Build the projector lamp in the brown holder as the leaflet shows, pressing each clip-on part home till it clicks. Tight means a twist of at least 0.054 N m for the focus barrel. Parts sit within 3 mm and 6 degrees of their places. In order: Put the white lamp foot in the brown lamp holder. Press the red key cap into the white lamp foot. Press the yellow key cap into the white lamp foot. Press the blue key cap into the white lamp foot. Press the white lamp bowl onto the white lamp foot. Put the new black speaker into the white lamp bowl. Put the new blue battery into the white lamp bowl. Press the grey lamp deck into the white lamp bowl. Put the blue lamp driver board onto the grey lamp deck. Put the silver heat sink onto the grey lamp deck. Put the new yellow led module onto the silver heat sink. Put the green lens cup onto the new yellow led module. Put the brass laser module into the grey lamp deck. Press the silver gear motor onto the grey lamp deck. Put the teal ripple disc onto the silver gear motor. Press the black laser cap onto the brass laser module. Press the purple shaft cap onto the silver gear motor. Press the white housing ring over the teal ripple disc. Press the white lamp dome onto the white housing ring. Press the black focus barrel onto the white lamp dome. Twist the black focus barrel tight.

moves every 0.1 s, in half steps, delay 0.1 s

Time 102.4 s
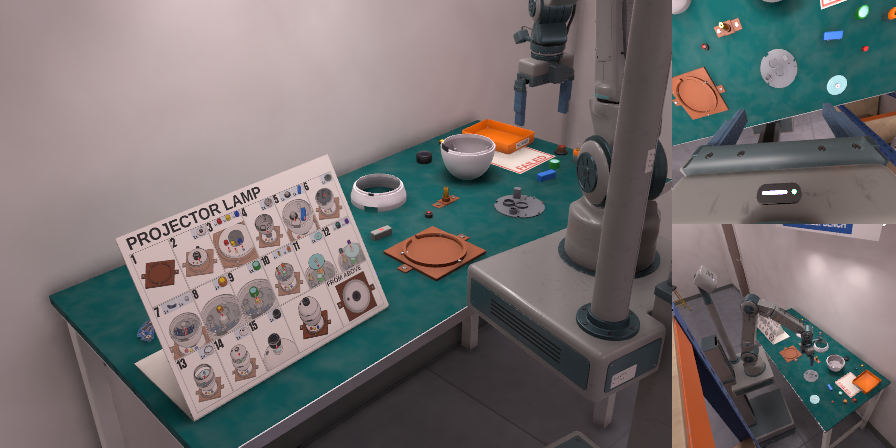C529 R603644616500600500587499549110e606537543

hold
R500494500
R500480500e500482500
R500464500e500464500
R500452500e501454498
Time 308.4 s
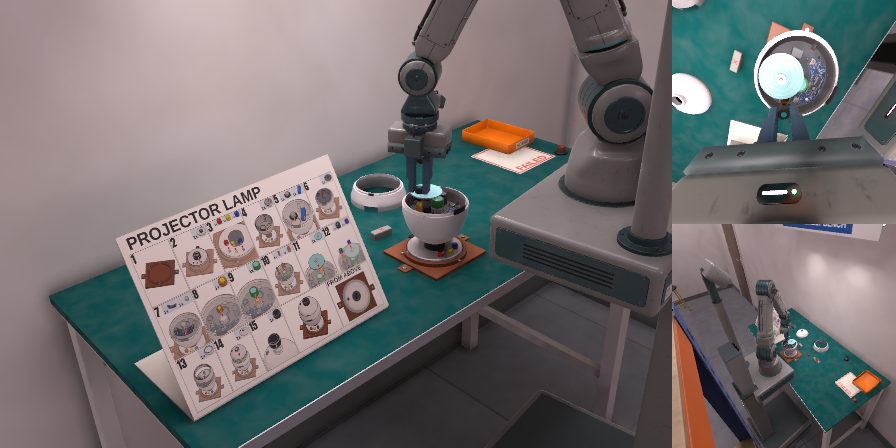C529 R533661569499600499592501460017e578527558

R500518500
R500516500
R500512500
R500512500
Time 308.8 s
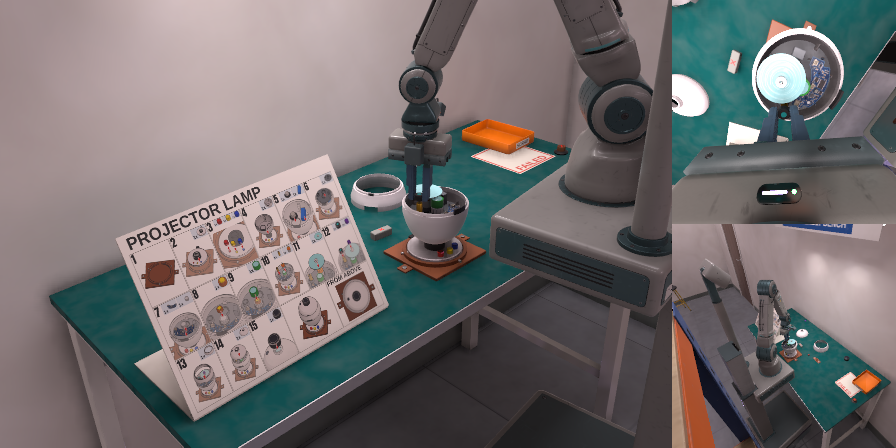C529 R533665569498600499592501460017e574529559

R500512500
R500512500
R500510500
R501506501
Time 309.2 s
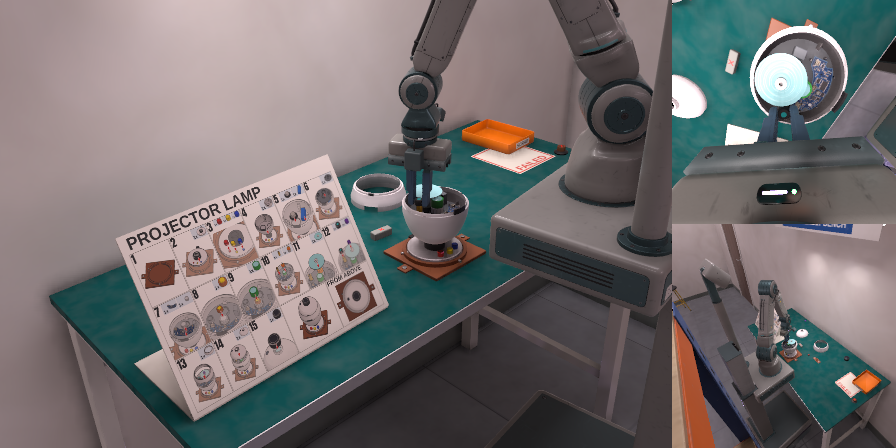C529 R533667569498600499592501460017e572530559

hold
hold
R500510500
R500514500
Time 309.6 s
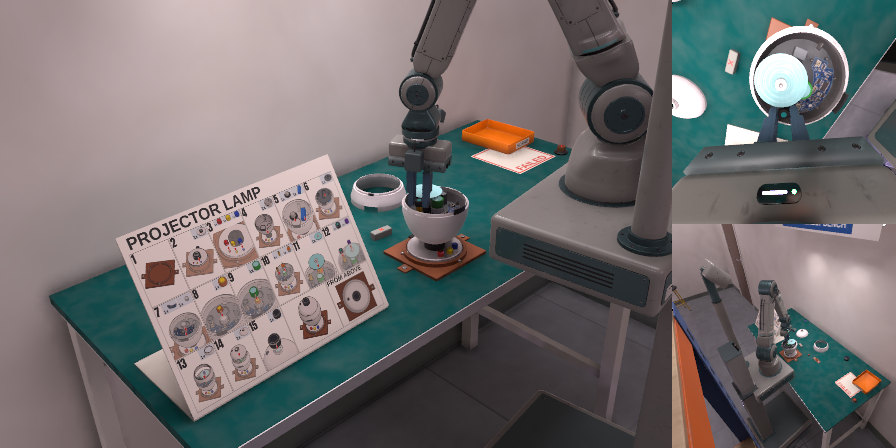C529 R533667569498600499592502460017e572530559

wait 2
R503508500
R503506500
R500504500
R500502500
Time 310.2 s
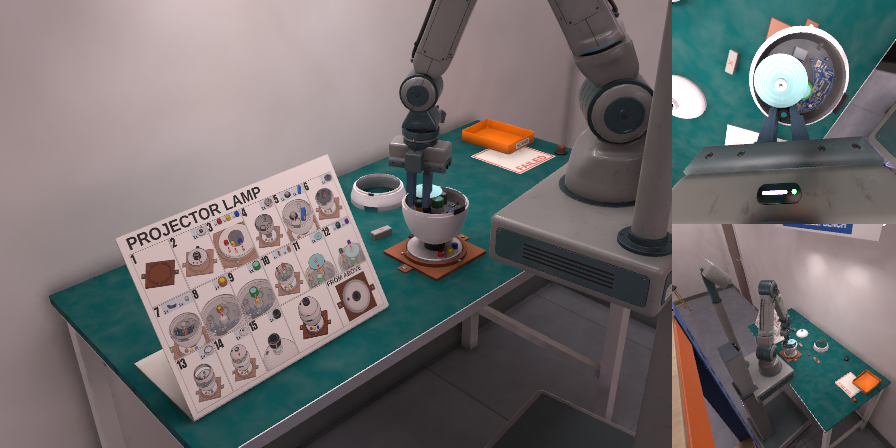C529 R533667569498600499592502460017e572530559

hold
hold
R500502500500500500510
R500502500500500500506
hold
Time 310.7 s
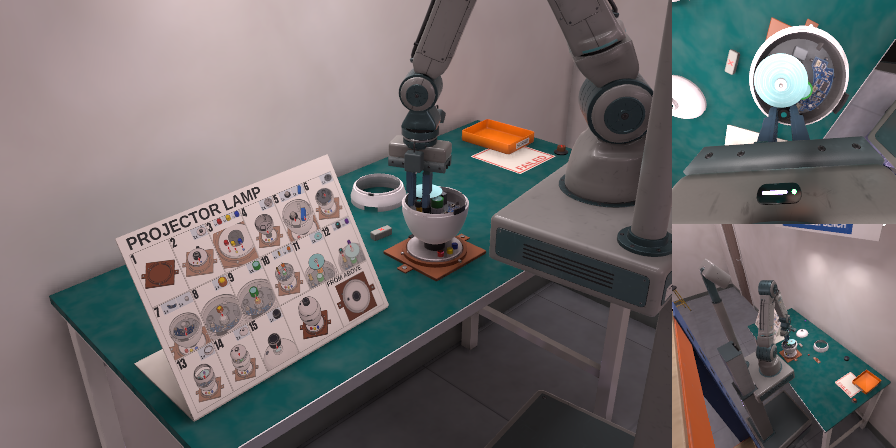C529 R533668569498600500592501460023e572530559

hold
R503490500
R501474501
R500458500
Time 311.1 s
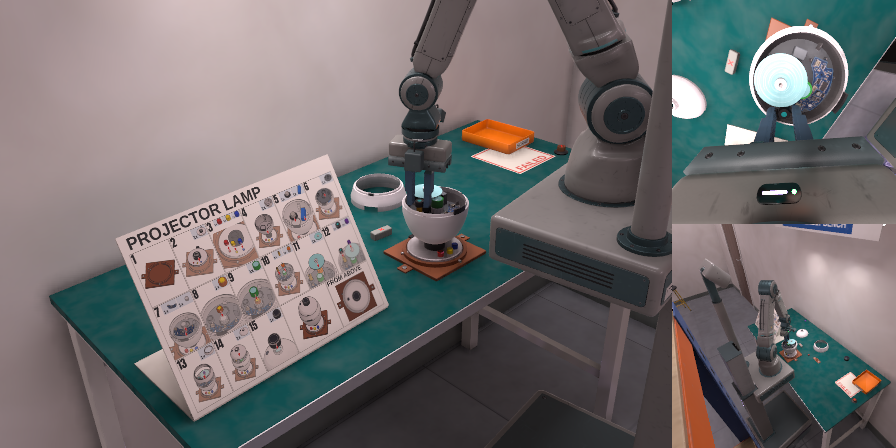C529 R533665569498600500592501460023e574529559

R500448500
R500456500500500500505
R500472500
R500488500
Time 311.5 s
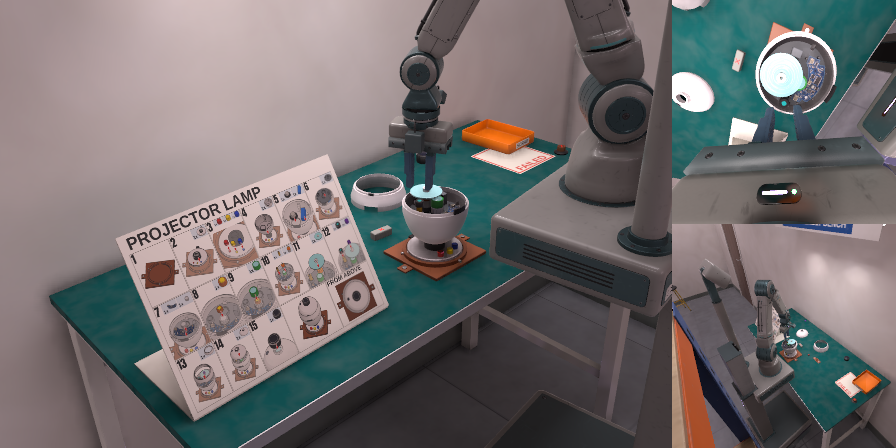C529 R533657569498600500592502460028e582525557

hold
hold
R500500500
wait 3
B504500503
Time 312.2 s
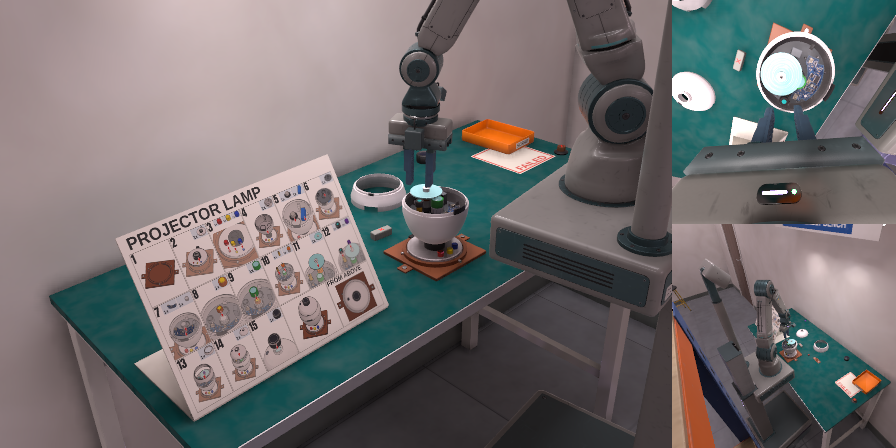C529 R533656569498600500592501460028e583525557

B516500509
B528500517
B533501520
B525500516
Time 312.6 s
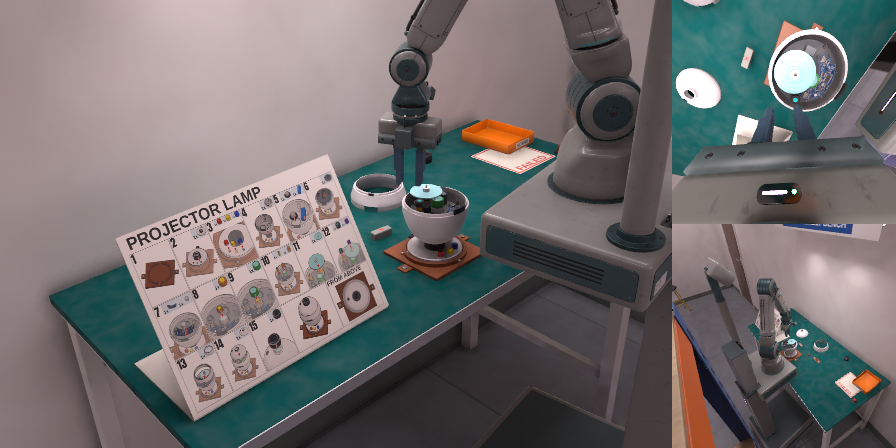C529 R523656572498600499593501464028e575525561

hold
hold
hold
hold
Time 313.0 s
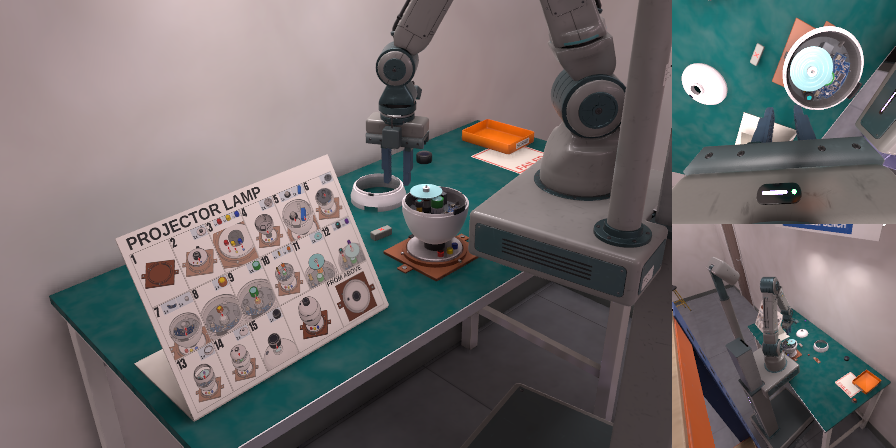C529 R523656572498600500594502465028e573525563

hold
hold
R484498504501500499500
R466496510
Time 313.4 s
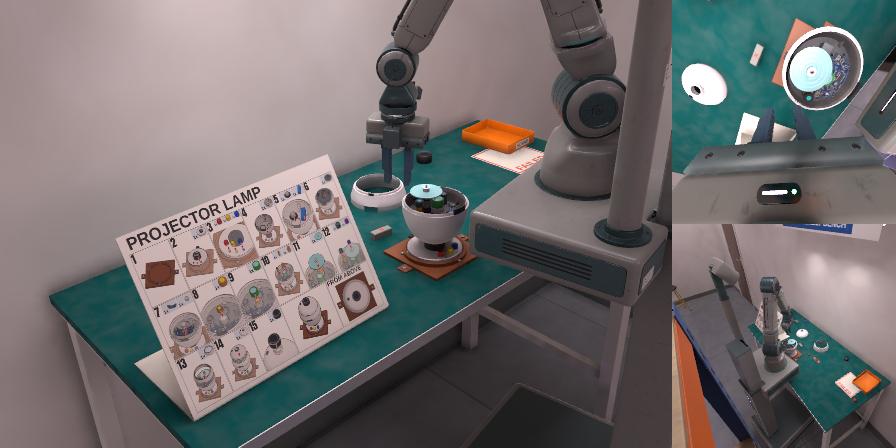C529 R522656572498600500593501464028e572526562

R441494516506500497500
R424492521507500499500
R403490525509500497500
R387490531510500496500
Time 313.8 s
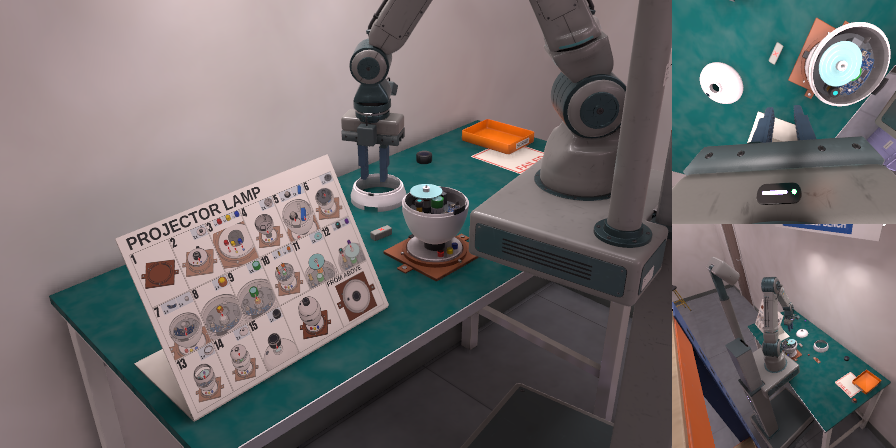C529 R503654577501600505593501464028e563530562

R380492533512500495500
R380500533510498496500
R383518533511490498500
R386538533511478498500
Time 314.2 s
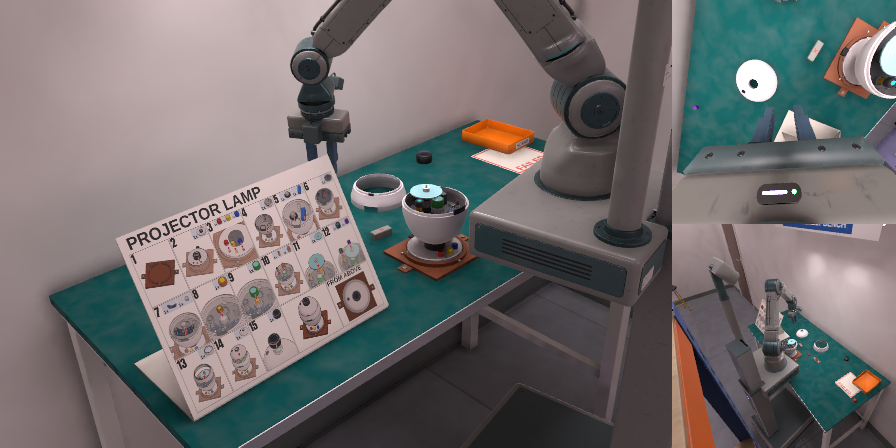C529 R481655584504599512594500467028e546541561

R386552530510460499500
R387556531511444500500
R387556531510436502500
R386558530510434502500
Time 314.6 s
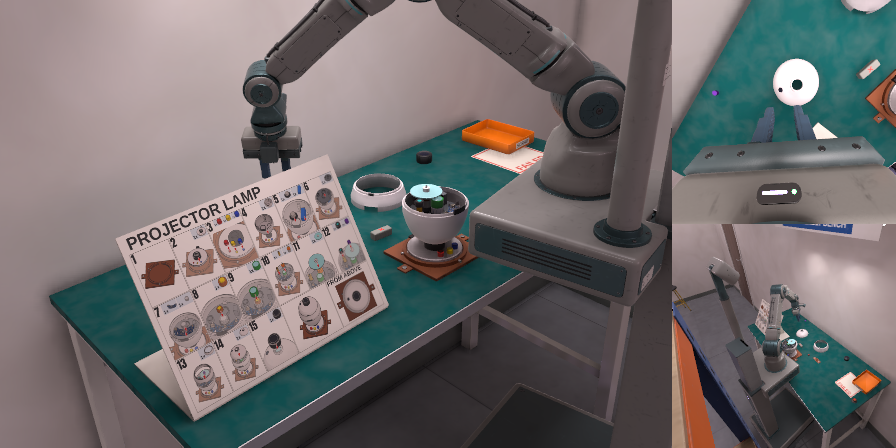C529 R457666590499598520600500502028e529559564

R386562530511436503500
R390564529510438505500
R397560525508440506500
R407558524507446507500
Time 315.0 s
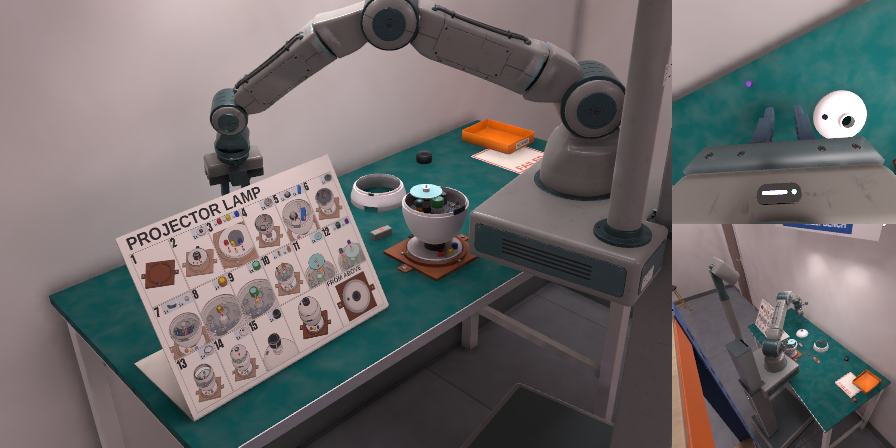C529 R432680596486596524587500549028e518581570

R422550518507456507500
R437542515505464506500
R454530510504474504500
R470522506501482504500
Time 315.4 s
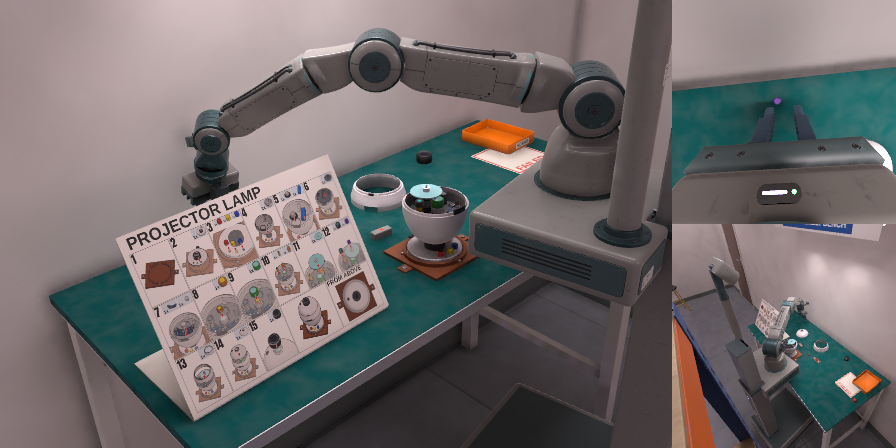C529 R421687599479595523575500566028e514599574

R484510504500490503500
hold
hold
hold
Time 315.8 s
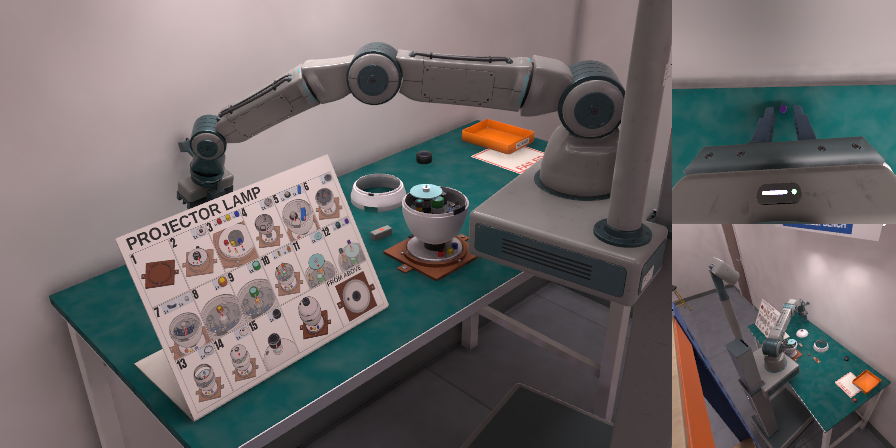C529 R419689600477595523572501570028e513602574

R500500500
R500504500500498500500
R496516501501488499500
R491528503501480499500
R494532503500484500500
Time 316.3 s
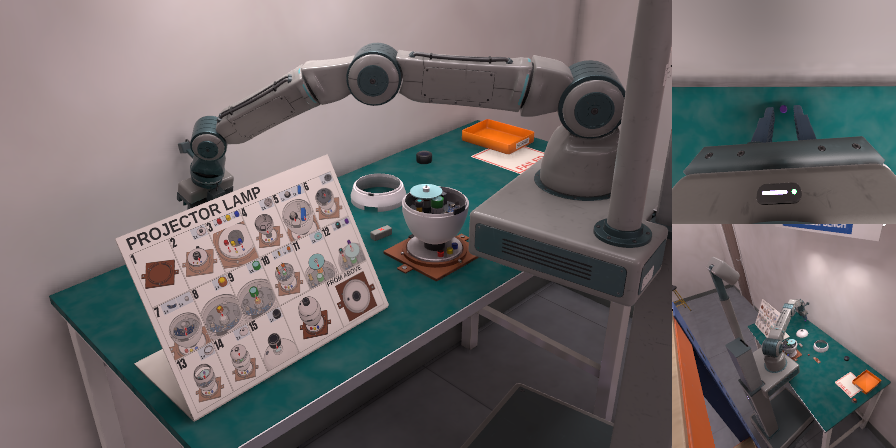C529 R418691600476595522568500574028e513605575

R499530501500494500500
R500520500
R500514500
R500506500
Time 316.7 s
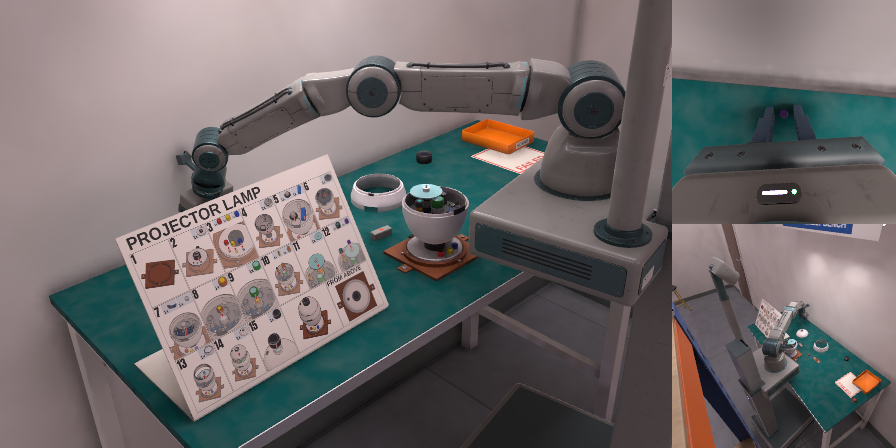C529 R417696600476595521564500577028e513609576

hold
hold
R501500501500500500472
R501500501
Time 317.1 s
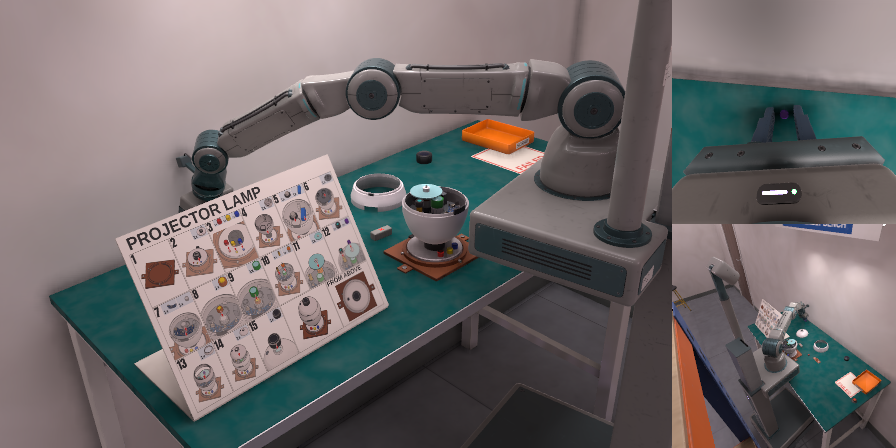C529 R417697600476595521564500577020e513610576

hold
hold
hold
hold
R501482499
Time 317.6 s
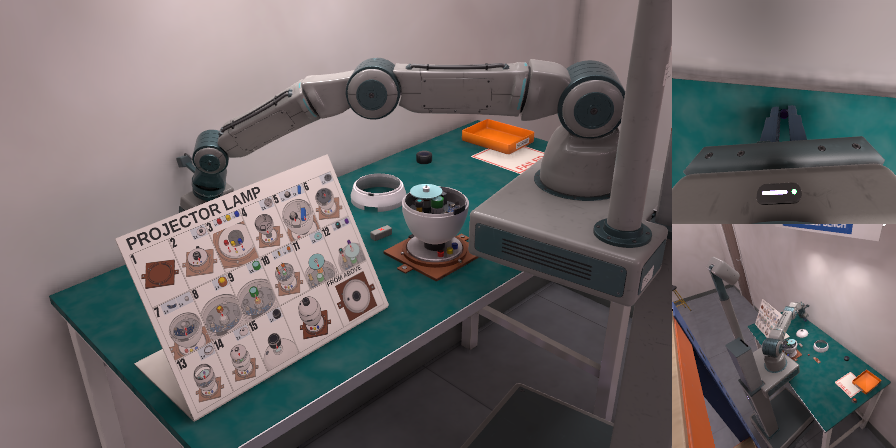C529 R418697600476595521564500577012e513610576

R504460499
R521438497
R541432494
R554434491
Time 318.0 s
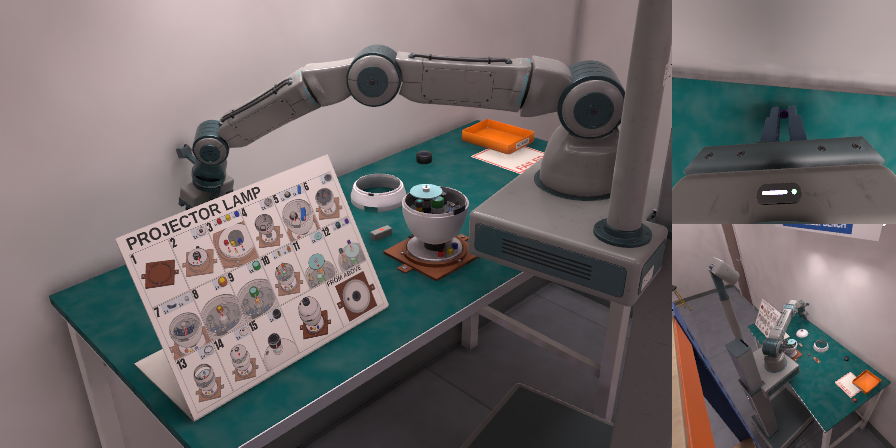C529 R420688599475595521564500577012e515593575

R558446489
R547462492
R533474494
R516488496
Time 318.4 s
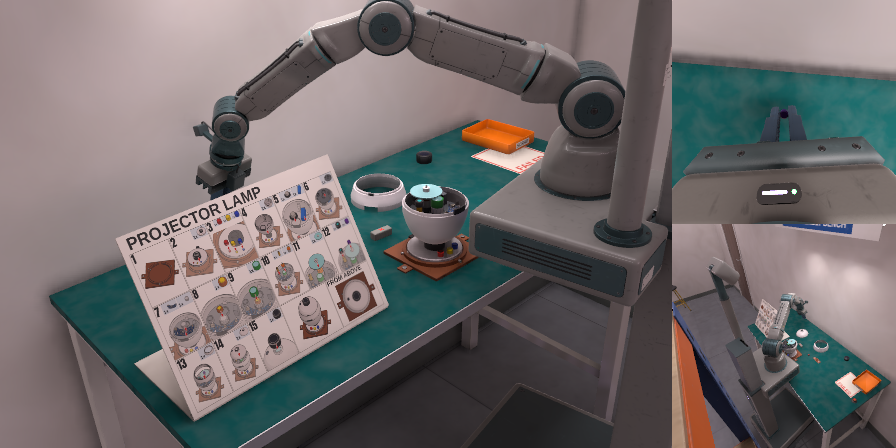C529 R431678597475595521564500577012e520577574

hold
hold
hold
B499500500
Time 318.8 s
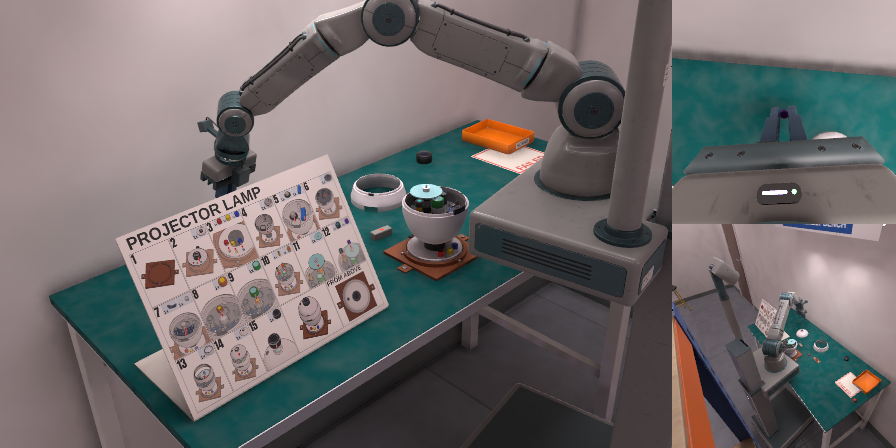C529 R432677597476595521564500577012e521576574

B490500500
B475500500
B461500498
B457500495
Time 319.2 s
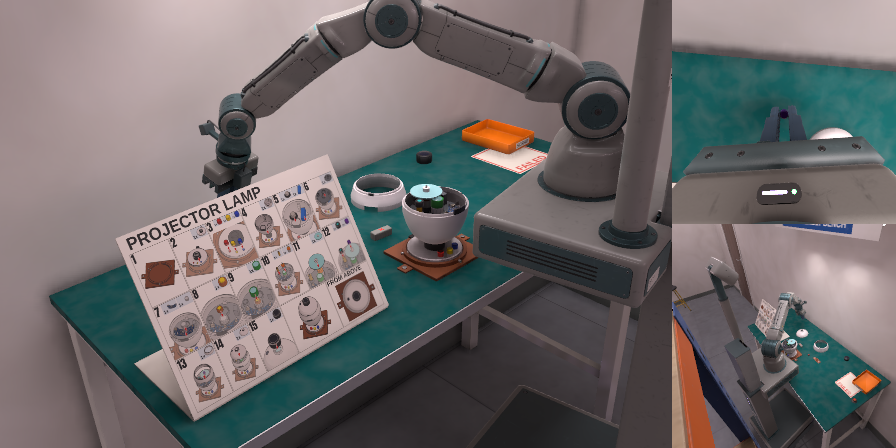C529 R438677589475595520563500577012e527576568

B462501495
B477501495
hold
hold
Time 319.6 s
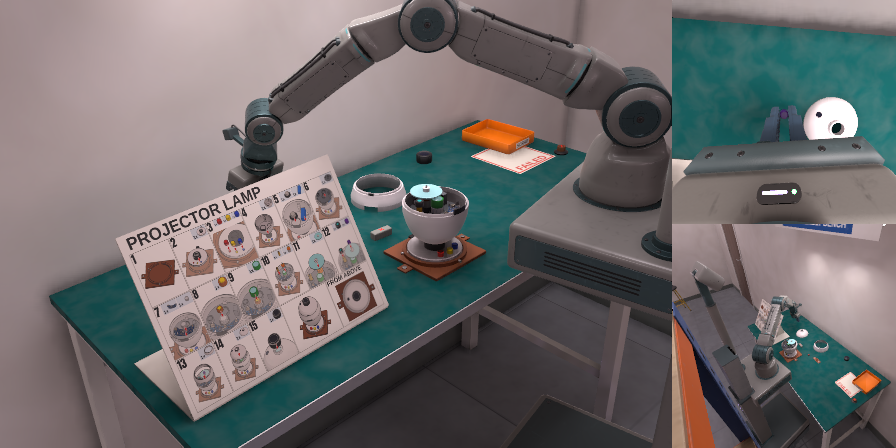C529 R448677584475595521564500577012e536576562

hold
hold
hold
hold
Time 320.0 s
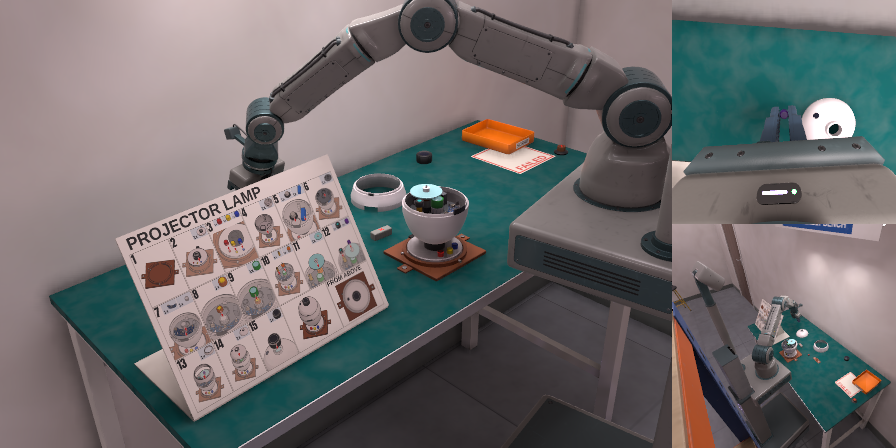C529 R447677585475595521564500577012e536576562

hold
hold
hold
hold
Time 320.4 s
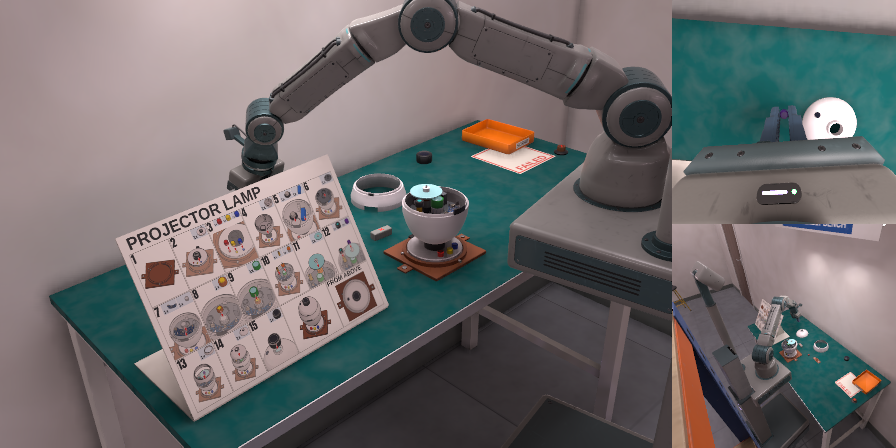C529 R447677585475595521564500577012e536576562

R500482500 B500500500
R503462500500502500500
R511438500500506500500
R521420499500510500500
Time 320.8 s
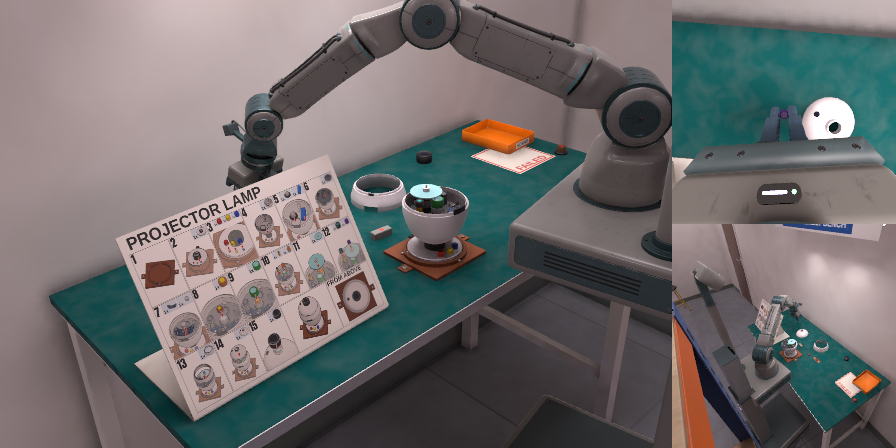C529 R448670585476595521565500576012e538571561

R531400498500514500500
R544392497500520500500
R565408500499532499500
R589434499500542497500
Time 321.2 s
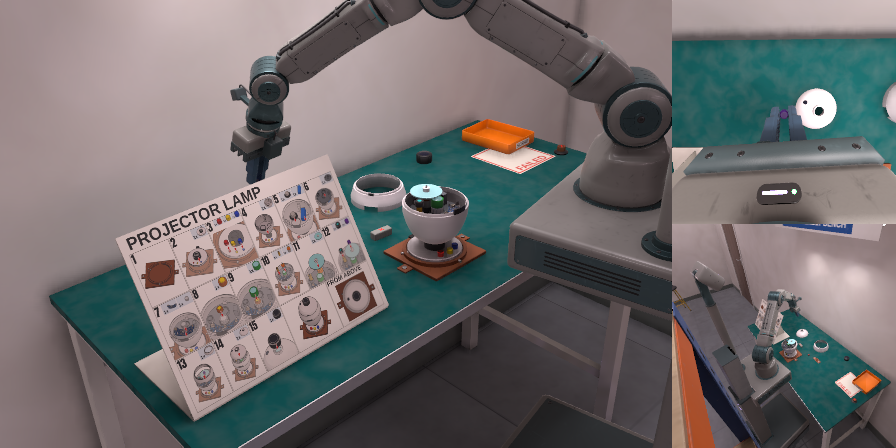C529 R455652584478595524574500568012e548555558

R612466497501554499500
R626486495501562499500
R635496495500566497500
R636498496500566497500
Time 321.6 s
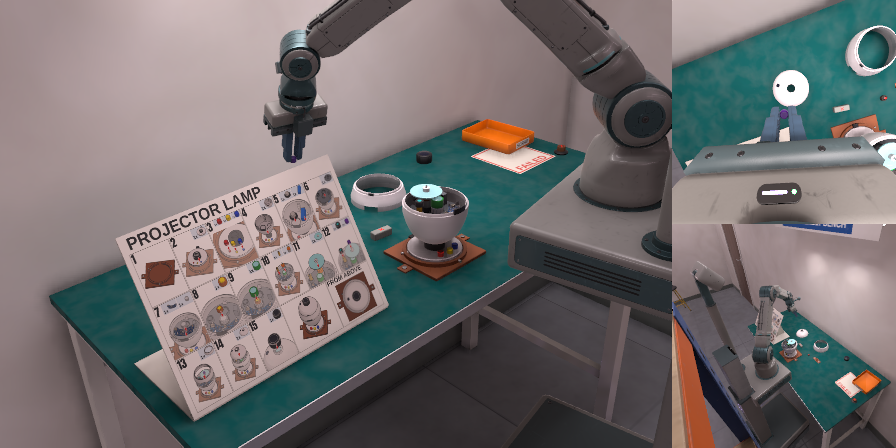C529 R479645583489595530594500534012e560542549

R637500495501566499500
R636502494501564499500
R635510492499564499500
R632518492499564499500
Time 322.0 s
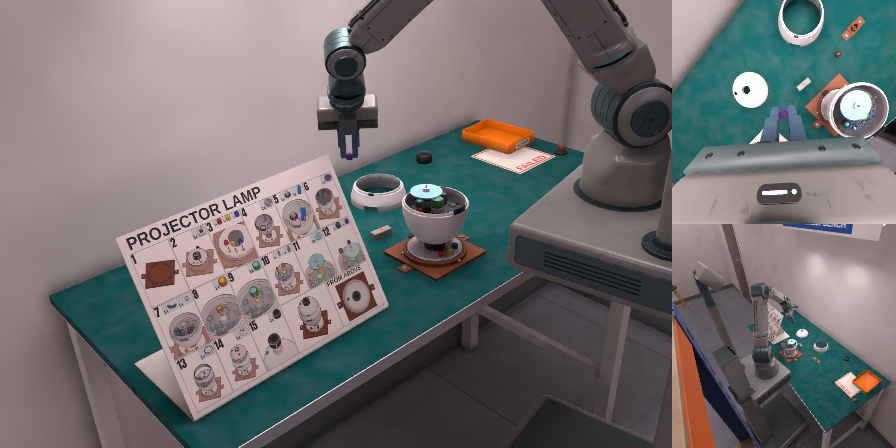C529 R507645582503595532599500488012e572533543

R625524493500560497500
R611528493501554499500
R585532495501542499500
R561534495500530500500
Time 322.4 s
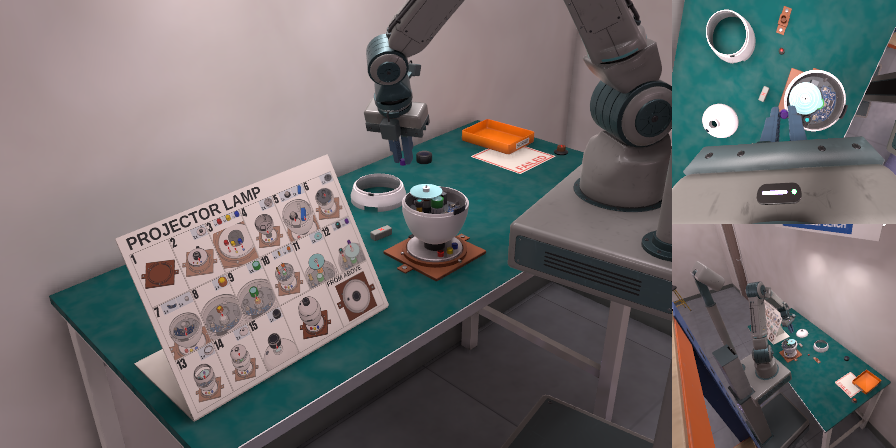C529 R532650580516595528586500449012e578530542

R535532497499518499500
R517526501499508499500
R506514500
hold
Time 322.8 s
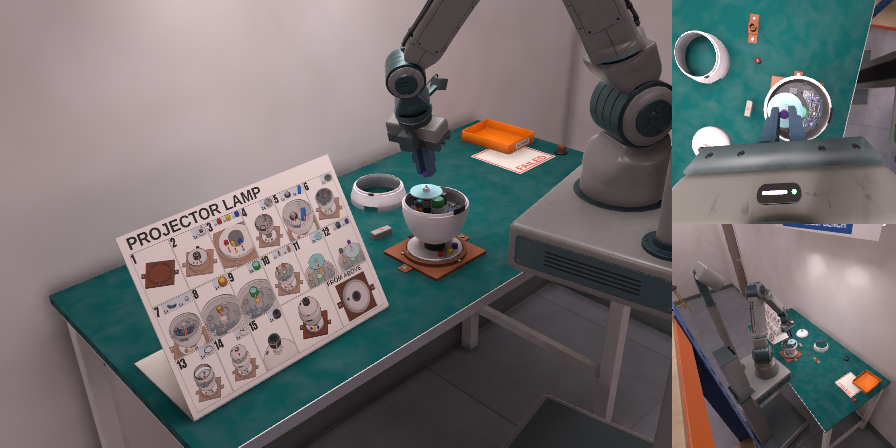C529 R538656580520595525580499440012e575531542

hold
hold
R499506501493500504500
R500512500486500508500
